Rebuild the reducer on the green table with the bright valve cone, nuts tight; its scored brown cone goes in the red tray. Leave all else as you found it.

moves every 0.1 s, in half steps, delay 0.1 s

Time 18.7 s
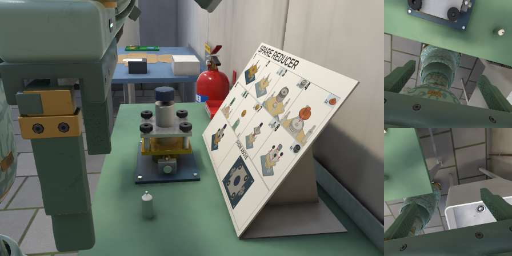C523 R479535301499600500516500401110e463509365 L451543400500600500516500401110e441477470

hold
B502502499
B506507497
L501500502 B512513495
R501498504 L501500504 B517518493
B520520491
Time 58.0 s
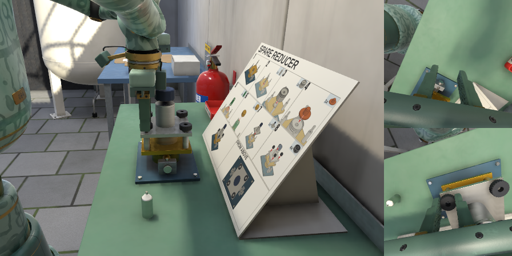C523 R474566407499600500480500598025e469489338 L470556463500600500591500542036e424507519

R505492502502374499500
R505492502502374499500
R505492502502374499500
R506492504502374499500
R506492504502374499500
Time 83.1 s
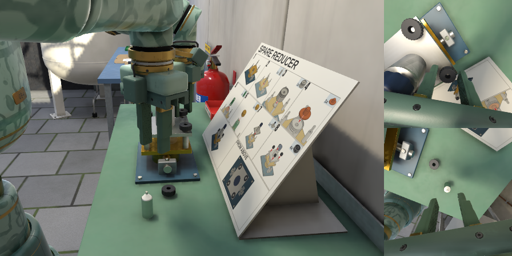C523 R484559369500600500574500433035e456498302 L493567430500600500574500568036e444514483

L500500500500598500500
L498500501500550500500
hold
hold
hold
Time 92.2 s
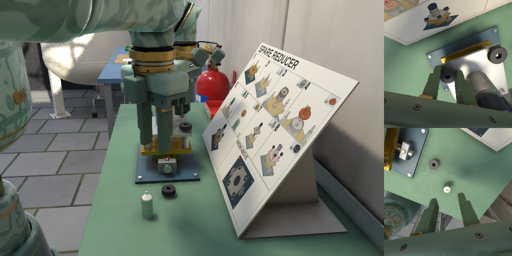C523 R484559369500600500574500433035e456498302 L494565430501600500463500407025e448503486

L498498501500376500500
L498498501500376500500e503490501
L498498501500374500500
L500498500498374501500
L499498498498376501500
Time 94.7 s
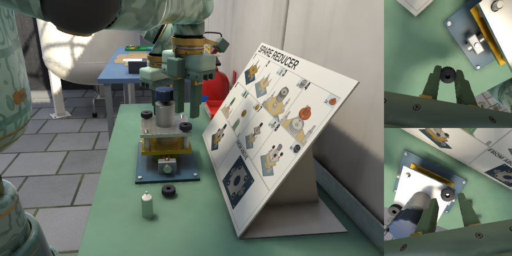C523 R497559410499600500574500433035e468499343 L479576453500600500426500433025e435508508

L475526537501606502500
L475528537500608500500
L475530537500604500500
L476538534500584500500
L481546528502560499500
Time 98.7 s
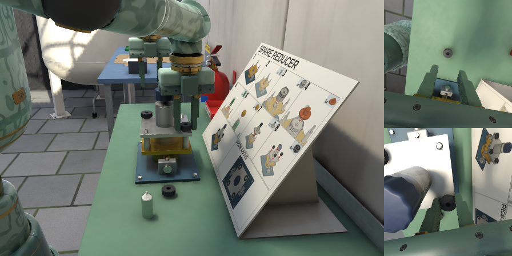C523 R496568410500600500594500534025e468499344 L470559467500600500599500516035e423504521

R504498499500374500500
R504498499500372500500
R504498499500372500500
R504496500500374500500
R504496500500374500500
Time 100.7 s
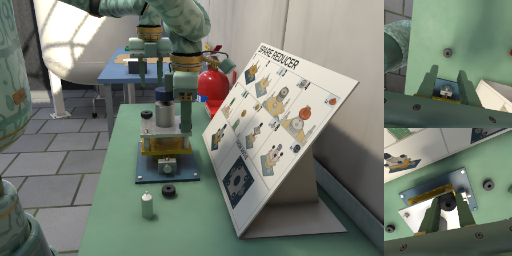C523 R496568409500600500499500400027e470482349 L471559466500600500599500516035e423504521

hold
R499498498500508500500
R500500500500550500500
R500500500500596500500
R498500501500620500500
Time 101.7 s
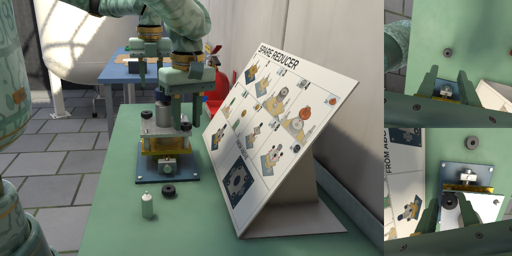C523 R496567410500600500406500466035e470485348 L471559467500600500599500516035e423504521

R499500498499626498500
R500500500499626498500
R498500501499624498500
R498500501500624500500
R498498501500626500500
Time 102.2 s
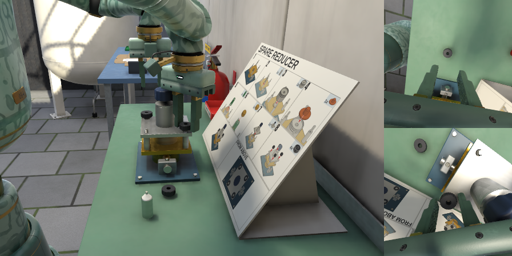C523 R496567410500600500421500561035e470488347 L471559467500600500599500516035e423504521

R497498499499626498500
R499500498499624498500e497524492
R500500500499624498500
R497500499500626500500
R497498499500626500500
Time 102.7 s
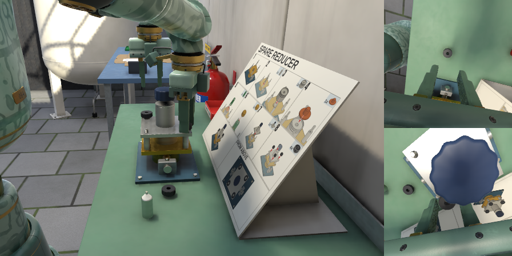C523 R496567410500600500521500598035e469493345 L471559467500600500599500516035e423504521

R497500499500624500500
R498500501500624500500
R500500500499626498500
R500500500497626499500
R498500501500624500500
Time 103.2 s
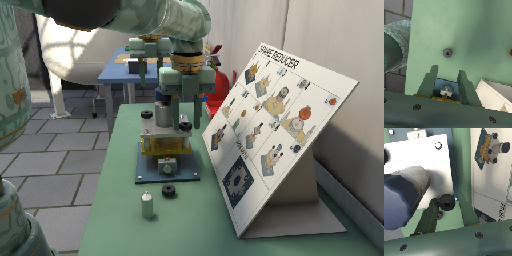C523 R496567410500600500597500523035e468498344 L471559467500600500599500516035e423504521

R498500501500616500500
R499500498500574500500
R497500499500530500500
hold
hold
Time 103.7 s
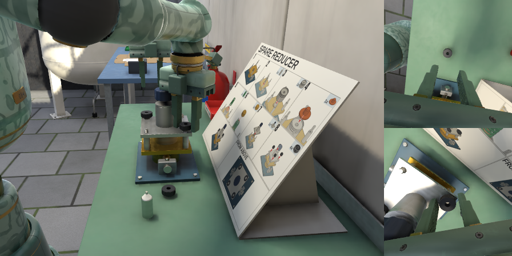C523 R496567410500600500585500448035e467503344 L471559467500600500599500516035e423504521

R500498500500498500465
hold
R500498500500500500500
hold
R500498500500492500500
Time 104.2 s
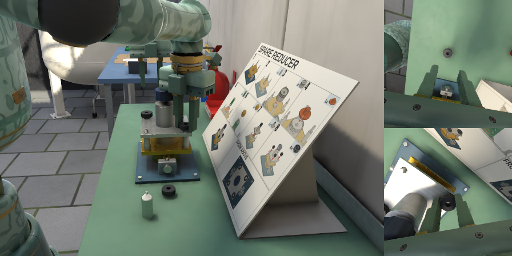C523 R496567410500600500585500448025e467503344 L471559467500600500599500516035e423504521

R500498500500450500500
R500498500500404500500
R502498499500380500500
R502498499500376500500
R502498499500374500500
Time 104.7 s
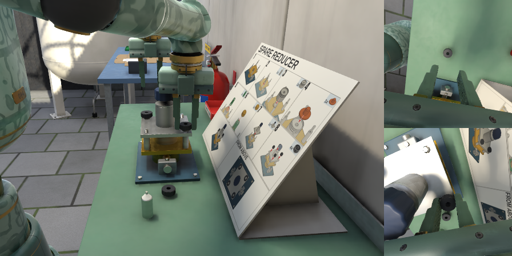C523 R496567410500600500599500512025e468499344 L471559467500600500599500516035e423504521

R502498499500374500500
R502498499500374500500
R504498499500374500500
R504498500500374500500
R504498500500374500500
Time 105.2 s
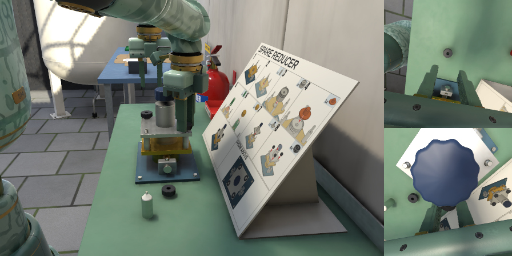C523 R496567409500600500532500595025e469493345 L471559466500600500599500516035e423504521

R504498500500374500500
R504496500500374500500
R504496500502374499500
R505496502502374499500
R505496502502374499500
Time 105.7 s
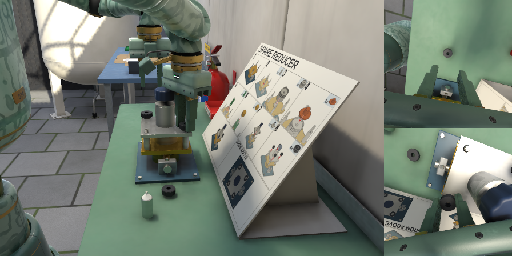C523 R496567409500600500428500570025e470488346 L471559466500600500599500516035e423504521

R505496502502374499500
R503496503500374500500
R503496503500374500500
R503496503500374500500
R503496503501374502500
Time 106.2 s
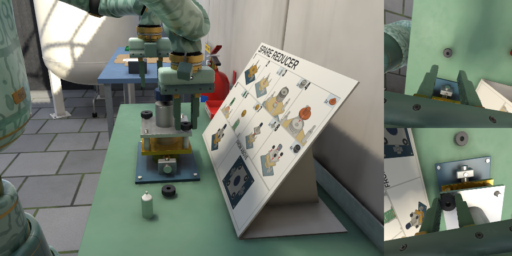C523 R496567409500600500406500466025e470485348 L471559466500600500599500516035e423504521

R503496503501374502500
R503496503500374500500
R503496503500374500500
R503496503500382500510
R503496503500424500500
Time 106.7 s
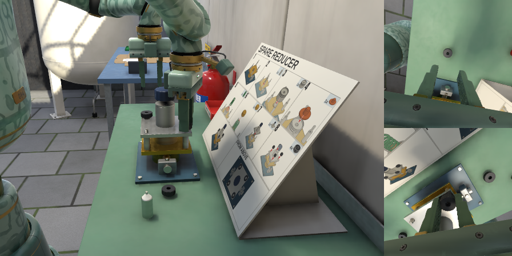C523 R496567409500600500490500401025e470482349 L471559466500600500599500516035e423504521

R501498502500470500500
hold
R497498499500508500500
R499498498500550500500
R500498500500596500500
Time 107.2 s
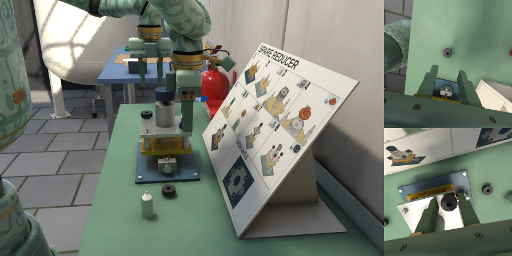C523 R496567410500600500511500401035e470481349 L471559467500600500599500516035e423504521

R498500501500620500500
R497500499500624500500
R497500499500624500500e500518489
R499500498499626498500
R500500500499626498500
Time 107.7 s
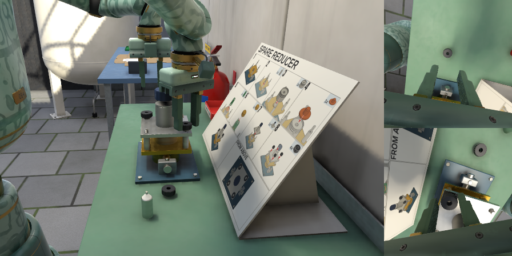C523 R496567410500600500416500445035e470484348 L471559466500600500599500516035e423504521

R500498500499626498500
R497500499500624500500
R497500499500624500500
R500500500500626500500
R500500500499626498500
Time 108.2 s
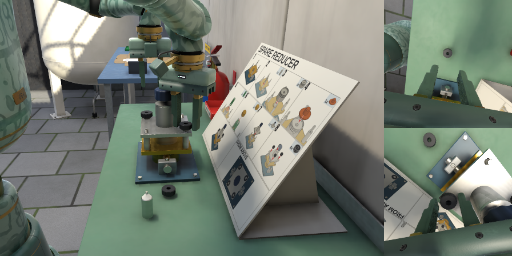C523 R496567409500600500414500552035e470487347 L471559467500600500599500516035e423504521

R500498500499624498500
R498498501499624498500
R497500499500626500500
R497500499500626500500
R499500498500624500500
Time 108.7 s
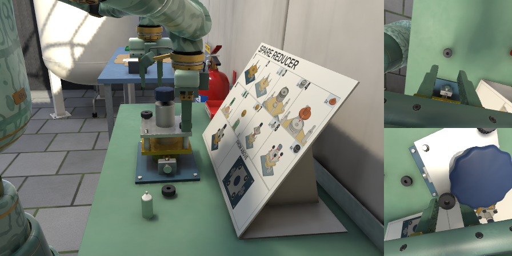C523 R496567410500600500510500599035e469491346 L471559467500600500599500516035e423504521

R498500501499624498500
R498500501499626498500
R498500501500626500500e494528496
R499500498500624500500
R499500498498624501500
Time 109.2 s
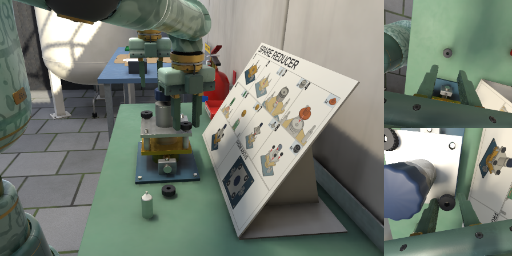C523 R496567410500600500594500534035e468496344 L471559467500600500599500516035e423504521

R500500500498624501500
R498500501499618498500
R497500499499576498500
R497498499500530500500
R500498500
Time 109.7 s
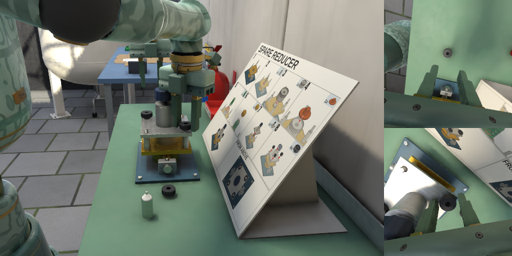C523 R496567410500600500585500448035e467502344 L471559467500600500599500516035e423504521

hold
R500500500500498500465
hold
hold
hold
R500498500500492500500
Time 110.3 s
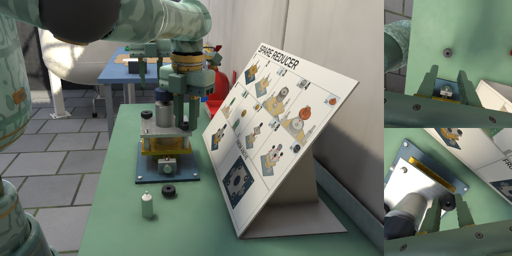C523 R496567410500600500585500448025e467502344 L471559467500600500599500516035e423504521

R500498500500450500500
R500498500500404500500
R502498499502380499500
R502498499502376499500
R502498499500374500500
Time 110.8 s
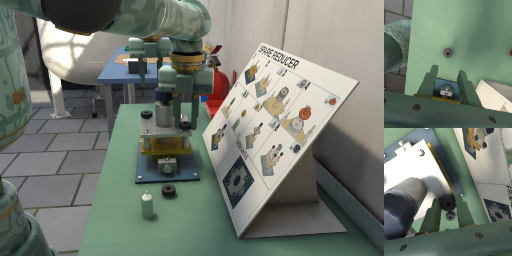C523 R496567410500600500600500501025e468499344 L471559467500600500599500516035e423504521

R502498499500374500500
R504498499500374500500
R504498499500374500500
R504498500500374500500
R504498500500374500500
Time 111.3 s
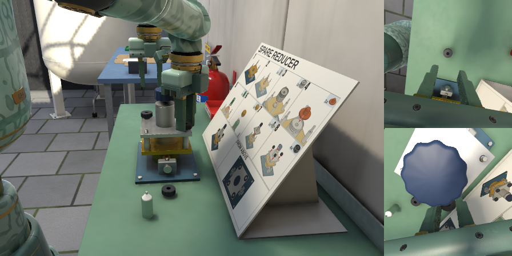C523 R496567410500600500543500591025e469493345 L470559467500600500599500516035e423504521

R504496500502374499500
R504496500502374499500
R505496502502372499500
R505496502502372499500
R505496502502374499500
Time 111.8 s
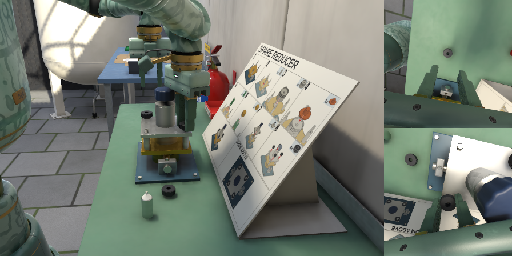C523 R496567409500600499437500577025e470488346 L471559466500600500599500516035e423504521

R505496502502374499500
R503496503502374499500
R503496503502374499500
R503496503501374502500
R503496503501374502500
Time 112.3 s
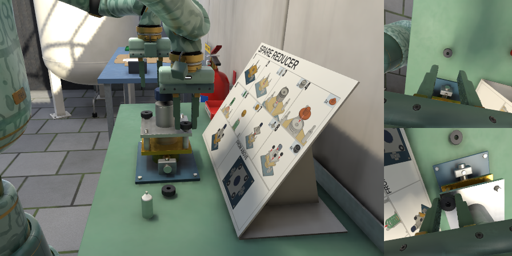C523 R496567409500600500401500488025e470484347 L471559466500600500599500516035e423504521

R503496503500374500500
R503496503500374500500
R503496503500372500500
R503496503500382500510
R503496503500424500500
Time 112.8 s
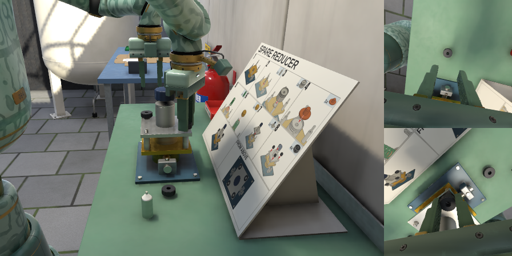C523 R496567409500600500479500402025e470482349 L471559466500600500599500516035e423504521

R501496502500470500500
R498500501500494500500
R497500499500508500500
R497500499500550500500
R497498499500596500500
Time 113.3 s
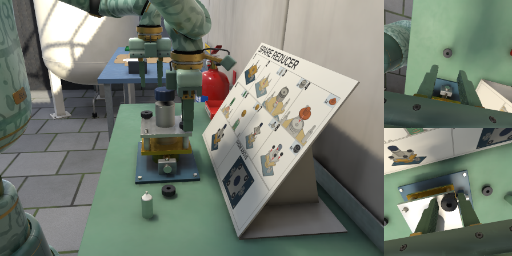C523 R496567410500600500511500401035e470481349 L471559467500600500599500516035e423504521

R500498500500620500500
R500500500500624500500
R498500501500626500500
R497500499500626500500e499514492
R499500498500624500500
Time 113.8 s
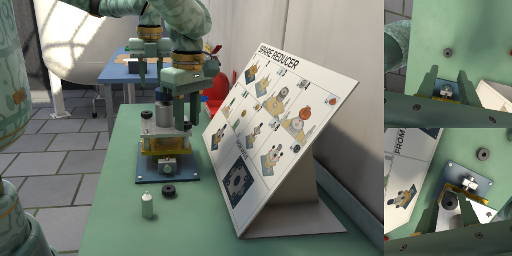C523 R496567410500600500423500436035e470483349 L471559467500600500599500516035e423504521

R499498498499624498500
R498500501499626498500
R498500501499626498500
R500500500500624500500
R499498498500624500500
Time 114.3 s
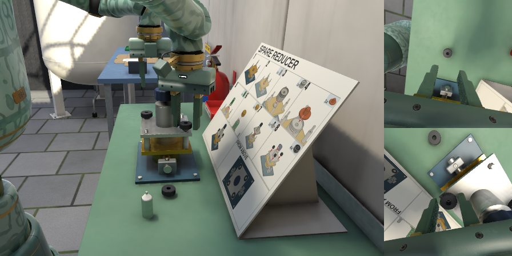C523 R496567410500600500405500532035e470486347 L471559467500600500599500516035e423504521

R497500499499626498500e499522492
R498500501499626498500
R500500500500624500500
R500498500500624500500
R497500499499626498500
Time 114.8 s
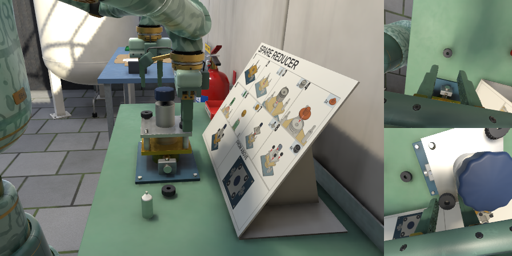C523 R496567410500600500498500600035e469491345 L471559467500600500599500516035e423504521

R497500499499626498500
R500498500500624500500
R500500500500624500500
R498500501500626500500
R497500499500626500500
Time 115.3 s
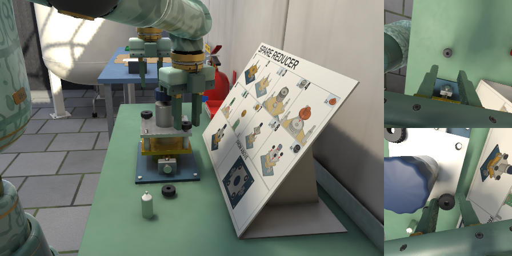C523 R497567410500600500589500545035e469496344 L471559467500600500599500516035e423504521

R497500499498624501500
R499500498498616501500
R498500501500574500500
R500498500499530498500
hold
